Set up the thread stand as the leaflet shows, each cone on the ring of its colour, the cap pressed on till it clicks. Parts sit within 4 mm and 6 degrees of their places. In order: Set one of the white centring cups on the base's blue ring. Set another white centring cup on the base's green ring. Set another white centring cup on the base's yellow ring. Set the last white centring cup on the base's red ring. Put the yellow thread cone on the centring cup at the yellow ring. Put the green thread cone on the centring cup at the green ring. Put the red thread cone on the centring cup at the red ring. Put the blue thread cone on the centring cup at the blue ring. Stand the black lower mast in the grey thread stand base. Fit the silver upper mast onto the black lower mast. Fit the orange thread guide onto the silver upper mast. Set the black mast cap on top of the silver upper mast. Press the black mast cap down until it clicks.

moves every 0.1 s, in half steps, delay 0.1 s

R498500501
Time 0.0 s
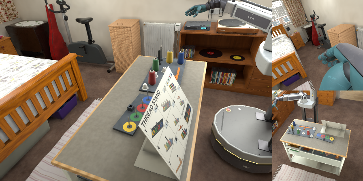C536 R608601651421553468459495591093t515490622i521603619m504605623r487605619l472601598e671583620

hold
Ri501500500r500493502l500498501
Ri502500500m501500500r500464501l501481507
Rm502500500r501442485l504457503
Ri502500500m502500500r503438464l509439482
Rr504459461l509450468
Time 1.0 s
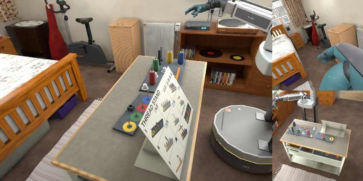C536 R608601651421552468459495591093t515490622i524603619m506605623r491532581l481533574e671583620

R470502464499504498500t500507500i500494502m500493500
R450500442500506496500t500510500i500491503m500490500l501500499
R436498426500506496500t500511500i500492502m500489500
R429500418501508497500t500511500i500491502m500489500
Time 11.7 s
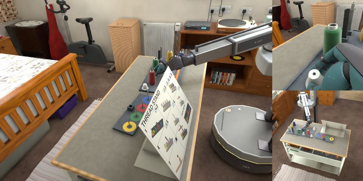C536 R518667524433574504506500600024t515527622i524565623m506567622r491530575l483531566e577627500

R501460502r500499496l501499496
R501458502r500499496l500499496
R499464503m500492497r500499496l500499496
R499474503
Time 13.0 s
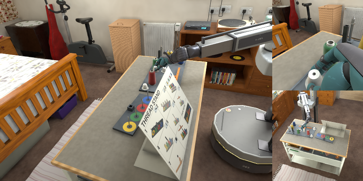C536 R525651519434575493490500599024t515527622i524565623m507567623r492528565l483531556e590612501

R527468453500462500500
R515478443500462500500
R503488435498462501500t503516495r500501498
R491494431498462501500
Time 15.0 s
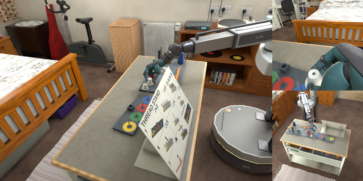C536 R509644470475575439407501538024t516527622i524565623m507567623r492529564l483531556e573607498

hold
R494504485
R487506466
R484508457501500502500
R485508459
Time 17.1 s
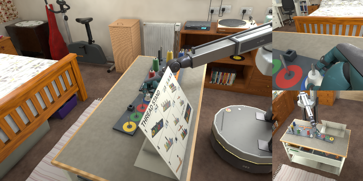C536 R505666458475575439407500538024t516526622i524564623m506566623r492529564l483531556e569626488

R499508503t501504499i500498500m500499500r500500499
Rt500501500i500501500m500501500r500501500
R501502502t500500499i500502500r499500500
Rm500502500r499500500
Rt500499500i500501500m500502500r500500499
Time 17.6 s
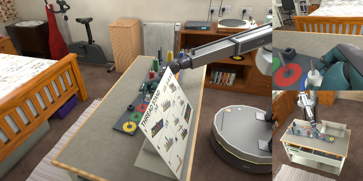C536 R505666458474575439407499538027t516525622i524566623m506567623r492529565l483531557e569627488

Rt500497500i500503500m500504500r500500499
Rt499494500i500512500m500508500r500500503l500500503
Rt499495500i500510499l500500505
Rt499498500i499505499m500503500r499501510l500501510
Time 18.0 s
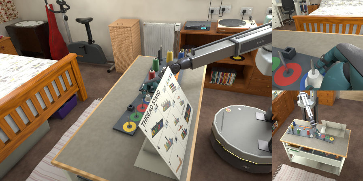C536 R505667458475575439407500538037t516521622i524573624m506573623r492529566l483530558e569627488

Rt499501500l500501506
hold
Ri500499500r500501503l500501502
Rr500501503l500501506
hold
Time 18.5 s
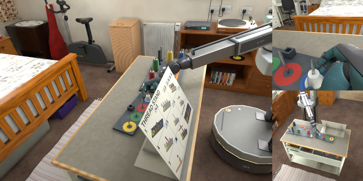C536 R505667458475575439407500538039t515521622i524574623m506574623r491530576l482532567e568627488

hold
R506482517
R514462531t500498500i500502500m500502500
R529452543500504500500t500497500i500503500m500503500
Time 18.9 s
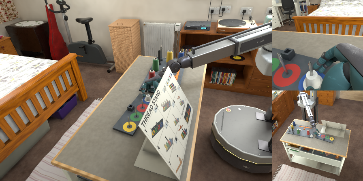C536 R506664460475575439407499538039t515521622i524574623m506574623r491531578l482532570e569626489

R545452545502508499500
R571466542504514499500
R593486538503520497500
R594496546505524496500
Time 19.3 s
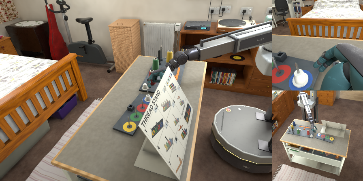C536 R521656471469576443412499547044t515518622i524577623m506577623r491531578l482532570e586616495

R585496562507526495500
R570496579505526496500
R557496590505526496500
R553496596504526494500
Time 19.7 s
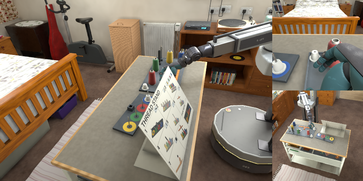C536 R535655484462579452421499561044t515518622i524577623m506577623r491531578l482532570e601614498

R552496598504524494500
R551496596504524494500
R549496597504526494500
R547496598504526494500
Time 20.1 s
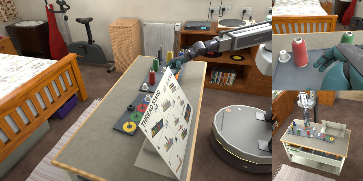C536 R547654505457582461434500575044t515518622i524577623m506577623r491531578l482532570e612612508

R542496600506526493500
R528496605506528493500
R513496604504528494500
R497498599502526493500
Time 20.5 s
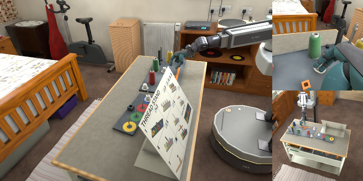C536 R554652527454584473450500586044t515518622i524577623m506577623r491531578l482532570e619610519

R484498589502522495500
R480498567503516497500
R483500545503510497500
R489500523501506497500
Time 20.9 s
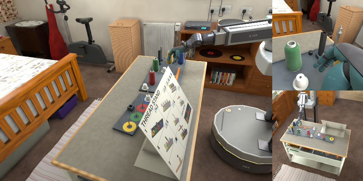C536 R552652544453586481462500593044t515518622i524577623m506577623r491531578l482532570e614608528

hold
hold
hold
R486520497
R474538493
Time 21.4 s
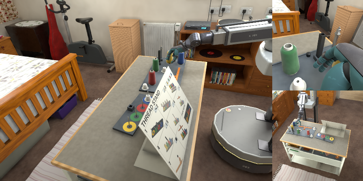C536 R551652545454587482464500593044t515518622i524577623m506577623r491531578l482532570e612608529

R467546491
R469546490
R476540492
R482532496
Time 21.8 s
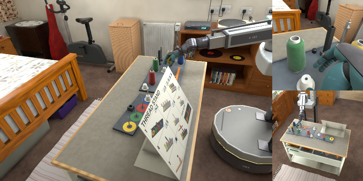C536 R545661543453587482464500593044t515518622i524577623m506577623r491531578l482532570e606616527

R486526497
R488522496
R493512498
hold
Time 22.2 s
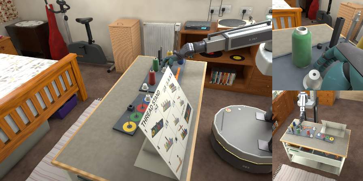C536 R541668541453587482464500593044t515518622i524577623m506577623r491531578l482532570e602621526

hold
Rt500504500i500497500m500497500
Rt500508500i500493500m500494500
Rt500511500i500490500m500491500
Rt500510500i500489500m500489500
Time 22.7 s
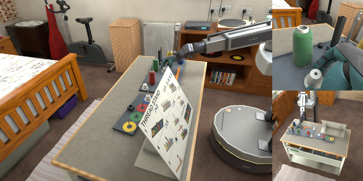C536 R541668541453587482464500593035t515523622i524573623m506573623r491531578l482532570e602621526

Rt500502499i500499500m500499500
Rt501507498i500499500m500497499r500499497l501500498
Rt501513496i499497499m500496498r500499496l501499496
Rt501514496i499494499m500493498l502499496
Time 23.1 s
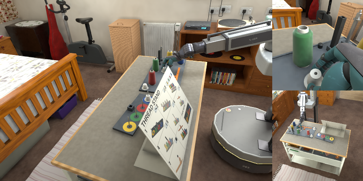C536 R541668541453587482464500593026t515528621i524569623m506569623r491531578l482532569e602621526

R499494503t501513496i499492498m499491497r500499496l502499496
R500482504r500499496l501500496
R501468504t501513496r500499496l501499496
R501454502r500499496l501499496
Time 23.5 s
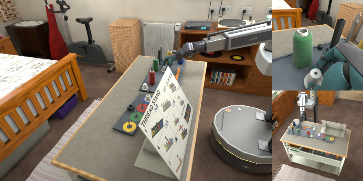C536 R541664542454587482464500593024t515529621i524567622m506568622r492529573l484531563e602618526

R498440501m500493498r500499496l501500496
R499428503
R501416502r500499496
R501402502i499493499r500499496l500500498
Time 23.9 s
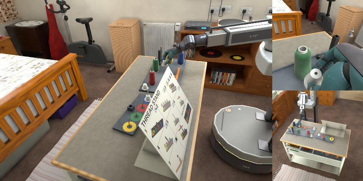C536 R541651542454587482464500593024t515529622i524567622m506568622r492529569l484530559e602609526

R499394503
R499394503
R499398503t500513496r500500497l500501500
R499406503
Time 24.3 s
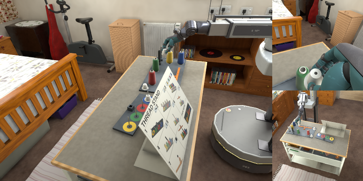C536 R541626542454587482464500593024t515529621i523567623m506568623r492528566l484530557e602586526

R499424503
R499446503
R499468503
hold
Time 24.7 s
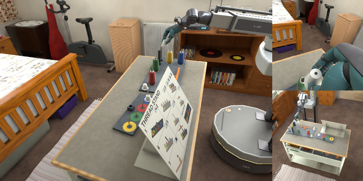C536 R541613541454587482464500593024t515529621i523567623m506568623r492528565l483531556e602576526

hold
hold
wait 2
B500502500
B499505500
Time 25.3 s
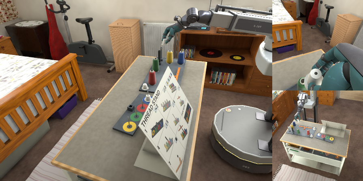C536 R541613542453587482464500593024t515529621i523567623m506568623r492528565l483531556e602576526

B499508499
B499511499
B498514499
B497517498
